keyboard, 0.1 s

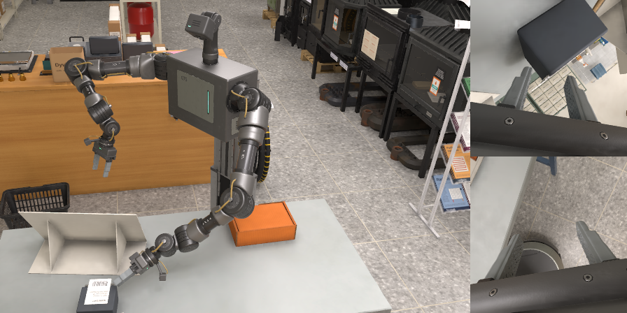R -549 1158 1738, -24 94 -24, -72 0 69, 72. L -363 1262 1187, -76 40 -51, 5 -75 -66, 45. Base. Camera 2162, 2 52 85, 100 -4 0

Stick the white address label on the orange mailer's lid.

L> a14 f1 q1
